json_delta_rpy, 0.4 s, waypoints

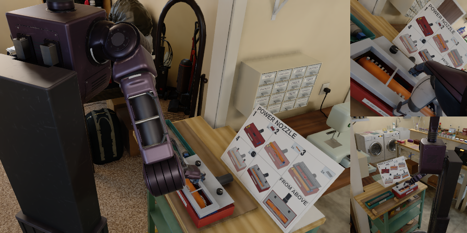R 212 -318 77, 8 -7 -99, 72 -68 10, 72, tips 12 -1 105, 20 83 105, 6 83 105, -9 36 47, -18 35 42. Base. Camera -481 -496 854, 78 29 -56, 37 -93 4

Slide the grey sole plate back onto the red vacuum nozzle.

{"arm": {"position": {"x": -3.0, "y": -2.8, "z": -2.8}, "rotation": {"roll": -0.1, "pitch": -0.1, "yaw": 0.0}, "grip": 0.71, "thumb": {"thumb_x": 5.5, "thumb_y": 56.1, "thumb_z": -14.0}, "index": {"index_x": -2.6, "index_y": -32.9, "index_z": -0.9}, "middle": {"middle_x": -1.5, "middle_y": -31.2, "middle_z": -5.1}, "ring": {"ring_x": -0.3, "ring_y": -0.6, "ring_z": -0.3}, "little": {"little_x": 0.3, "little_y": 0.0, "little_z": -0.1}}, "base": {"forward": 0.2, "left": 0.0, "turn_left": 0.0}}
